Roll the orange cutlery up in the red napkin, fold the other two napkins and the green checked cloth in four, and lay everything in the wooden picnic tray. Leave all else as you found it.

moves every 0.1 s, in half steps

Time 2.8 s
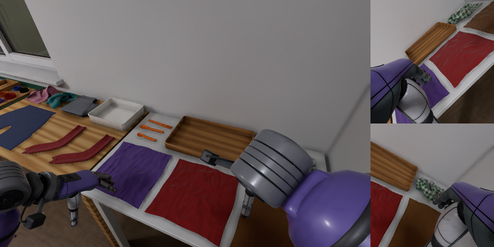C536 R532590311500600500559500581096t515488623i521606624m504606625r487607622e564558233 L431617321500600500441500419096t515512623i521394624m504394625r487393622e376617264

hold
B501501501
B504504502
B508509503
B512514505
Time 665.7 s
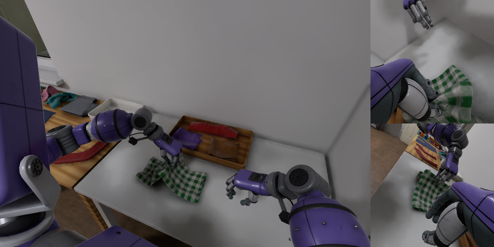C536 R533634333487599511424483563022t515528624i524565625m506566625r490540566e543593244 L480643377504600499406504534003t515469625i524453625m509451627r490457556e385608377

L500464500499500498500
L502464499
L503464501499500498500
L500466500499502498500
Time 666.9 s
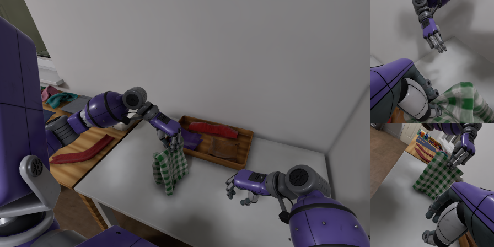C536 R533634333487599511424483563022t515528624i524565625m506566625r490540566e543593244 L482621376512599495408513536003t515469625i524453625m509450627r490457556e386600379

L504466498497500493500
L506464498497500493500
L506466498497502493500
L503466497497502493500
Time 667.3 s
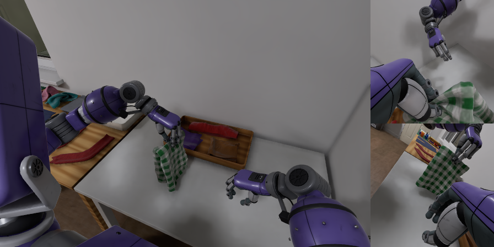C536 R533634333487599511424483563022t515528624i524565625m506566625r490540566e543593244 L483613376518598493409519536003t515469625i524453625m509450627r490457556e386598380

L503470497497502493500
L502478499
L502486499498500496500
L502490499
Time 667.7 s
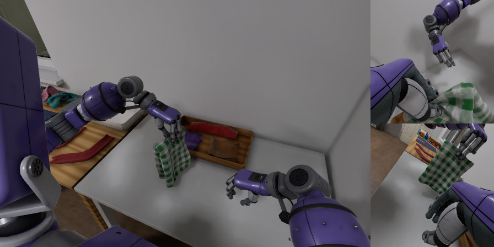C536 R533634333487599511424483563022t515528624i524565625m506566625r490540566e543593244 L483607375522597491410524537003t515469625i524453625m509450627r490457556e386597380

hold
hold
hold
hold
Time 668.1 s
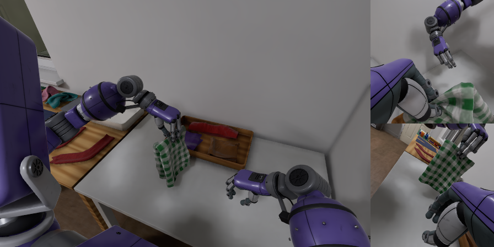C536 R533634333487599511424483563022t515528624i524565625m506566625r490540566e543593244 L483607375522597491410524537003t515469625i524453625m509450627r490457556e386597380

hold
hold
hold
hold
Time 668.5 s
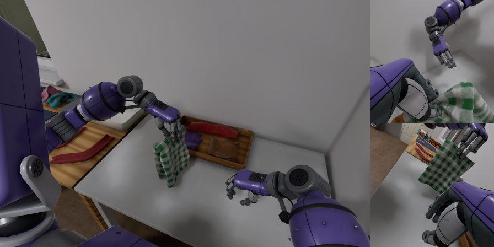C536 R533634333487599511424483563022t515528624i524565625m506566625r490540566e543593244 L483607375522597491410524537003t515469625i524453625m509450627r490457556e386597380

hold
hold
hold
L502496499
L502494499
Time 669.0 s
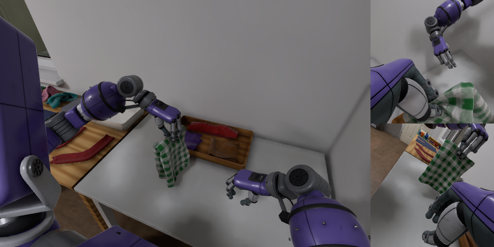C536 R533634333487599511424483563022t515528624i524565625m506566625r490540566e543593244 L484606375522597491410524537003t515469625i524453625m509450627r490457556e387596380

L506490498499500498500
L507484497498500496500
L509478496498500494500
L511476495498500494500
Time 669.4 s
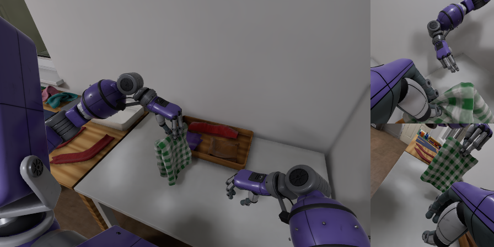C536 R533634333487599511424483563022t515528624i524565625m506566625r490540566e543593244 L485602374525596489411527536003t515469625i524453625m509450627r490457556e388596380

L513474495498500494500
L513472495498500494500
L514472496498500494500
L514474496500500494500
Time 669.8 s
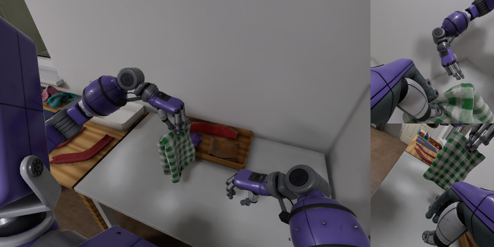C536 R533634333487599511424483563022t515528624i524565625m506566625r490540566e543593244 L489596373529595488412531536003t515469625i524453625m509450627r490457556e390594380

L511478495500500494500e504488500
L509482496
L506490498499500498500
L504494498
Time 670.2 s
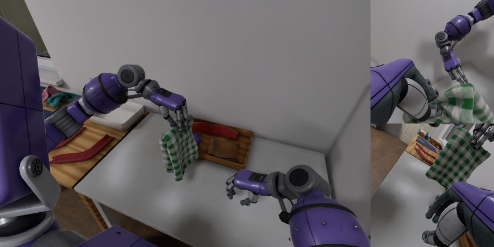C536 R533634333487599511424483563022t515528624i524565625m506566625r490540566e543593244 L490593372531594488413534536003t515469625i524453625m509450627r490457556e392592380

L500496500499500498500
L500498500
hold
hold
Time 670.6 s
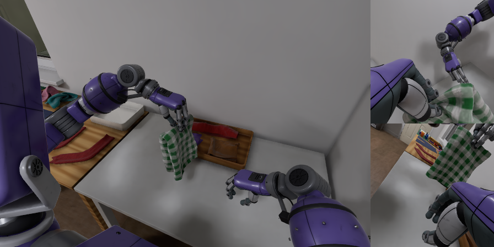C536 R533634333487599511424483563022t515528624i524565625m506566625r490540566e543593244 L490593372532594487413534536003t515469625i524453625m509450627r490457556e392592380

hold
B503500500
B513500500
B528500500
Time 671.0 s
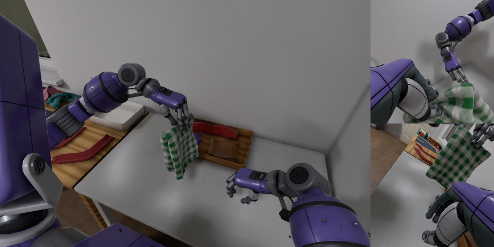C536 R534633335487599511424483563022t515528624i524565625m506566625r490540566e544593246 L491592374532594488413534536003t515469625i524453625m509450627r490457556e393592381

B542501500
B552501500
L500502504498502501500 B555501499
L500500500 B552500499
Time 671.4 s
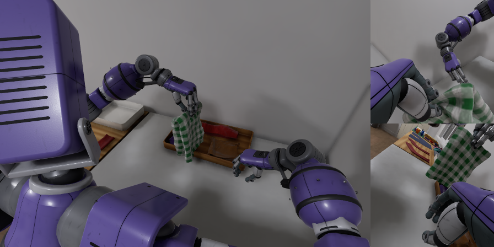C536 R544634357487599511424483563022t515528624i524565625m506566625r490540566e552593265 L501593396532594487413534536003t515469625i524453625m509450627r490457556e401592400

L501498497500500500500 B543500500
B528500500
B512500500
hold
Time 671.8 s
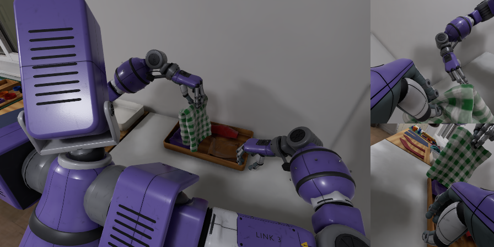C536 R548634367487599510424483563022t515528624i524565625m506566625r490540566e558593277 L506593406531594487413534536003t515469625i524453625m509450627r490457556e407592413

hold
hold
hold
hold
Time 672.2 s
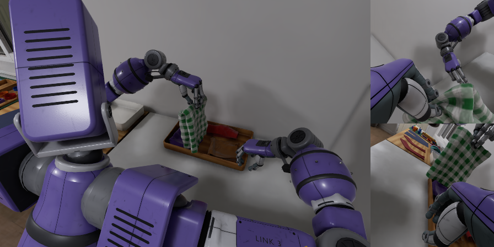C536 R548634366487599511424483563022t515528624i524565625m506566625r490540566e557593277 L505593405532594487413534536003t515469625i524453625m509450627r490457556e407592412

hold
hold
hold
hold
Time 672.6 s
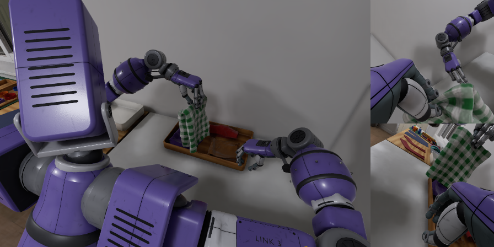C536 R548634366487599511424483563022t515528624i524565625m506566625r490540566e557593277 L505593405532594487413534536003t515469625i524453625m509450627r490457556e407592412

hold
hold
hold
hold
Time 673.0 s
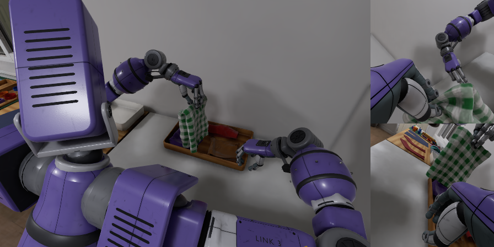C536 R548634366487599511424483563022t515528624i524565625m506566625r490540566e557593277 L505593405532594487413534536003t515469625i524453625m509450627r490457556e407592412

hold
hold
hold
hold
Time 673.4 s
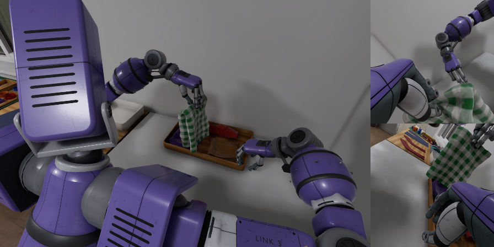C536 R548634366487599511424483563022t515528624i524565625m506566625r490540566e557593277 L505593405532594487413534536003t515469625i524453625m509450627r490457556e407592412

hold
hold
hold
hold
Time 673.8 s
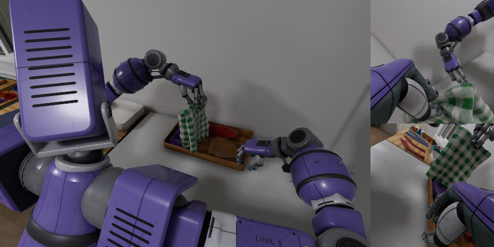C536 R548634366487599511424483563022t515528624i524565625m506566625r490540566e557593277 L505593405532594487413534536003t515469625i524453625m509450627r490457556e407592412

hold
hold
hold
L504500500
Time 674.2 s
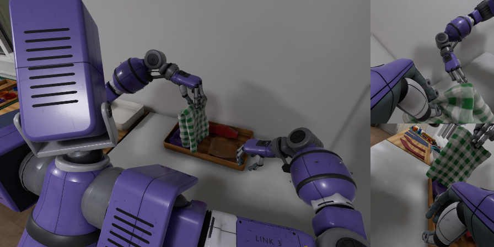C536 R548634366487599511424483563022t515528624i524565625m506566625r490540566e557593277 L505593405532594487413534536003t515469625i524453625m509450627r490457556e407592412

L509500501
L517500499499498498500
L523500499499496498500
L532500498499496498500
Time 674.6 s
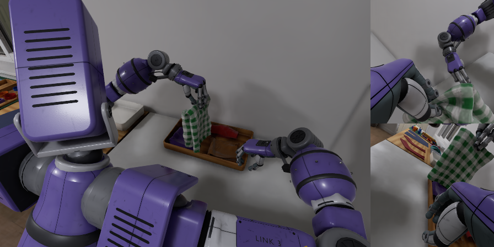C536 R548634366487599511424483563022t515528624i524565625m506566625r490540566e557593277 L509593405532594487413535535003t515469625i524453625m509450627r490457556e409591412

L539500499498496496500
L541500500498494496500
L543502499498494496500
L543500499500494496500
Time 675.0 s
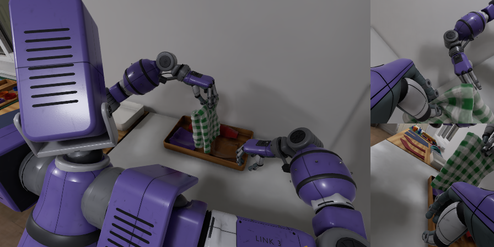C536 R548634366487599511424483563022t515528624i524565625m506566625r490540566e557593277 L517593405535593487413537531003t515469625i524453625m509450627r490457556e416591410

L545500499500494496500
L543500499498494496500
L542500497498494496500
L543500499500494496500
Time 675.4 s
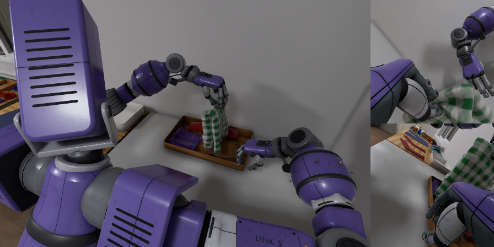C536 R548634366487599511424483563022t515528624i524565625m506566625r490540566e557593277 L527593404538592488412540527003t514469625i524453625m509450627r490457556e423590408

L543500499500494496500
L543502499498494496500m496512493
L543502499500494496500e530488488
L542504497500492496500
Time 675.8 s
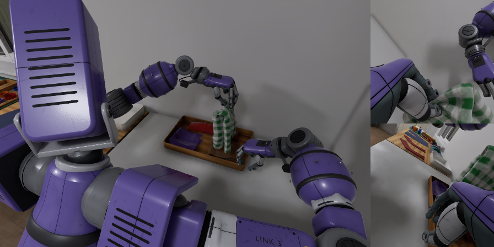C536 R548634366487599511424483563022t515528624i524565625m506566625r490540566e557593277 L538593404541591489412542523003t514469625i524453625m509450627r490457556e430589405

L542504496500492496500
L543506495498492496500e526490485
L543508495498490496500e522484486
L542508496500490496500e519480488
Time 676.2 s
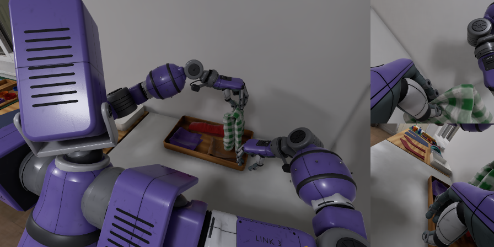C536 R548634366487599511424483563022t515528624i524565625m506566625r490540566e557593277 L546595403543590491412544517003t514469625i524453625m509450627r490457556e436586401

L542508496500490496500e520484485
L542508496500490496500e524482484
L542510496500490496500e523482482
L542508497500490494500e528484479
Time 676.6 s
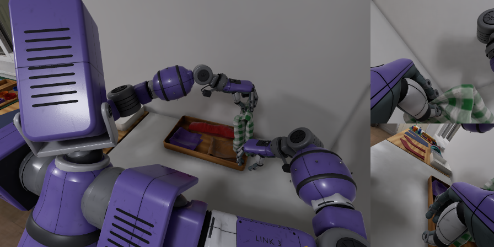C536 R548634366487599511424483563022t515528624i524565625m506566625r490540566e557593277 L556597402547588495413547510003t514469625i524453625m509450627r490457556e441582398

L542508496500490494500e527486478
L542508496500490496500e530488472
L540508496500490496500e533492471
L535508496500492496500e530494472
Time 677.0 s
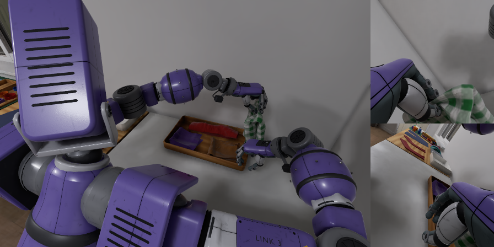C536 R548634366487599511424483563022t515528624i524565625m506566625r490540566e557593277 L564598401550586497414550504003t514469625i524453625m509450627r490457556e448580392

L527506497501494497500e522498475
L517502499501494497500
L510500498
L504502500
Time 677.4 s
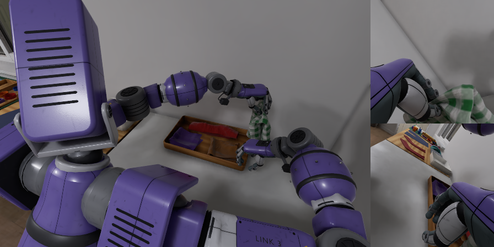C536 R548634366487599511424483563022t515528624i524565625m506566625r490540566e557593277 L569599401552586500414552501003t514469625i524453625m509450627r490457556e451579388

L502502499
hold
hold
hold
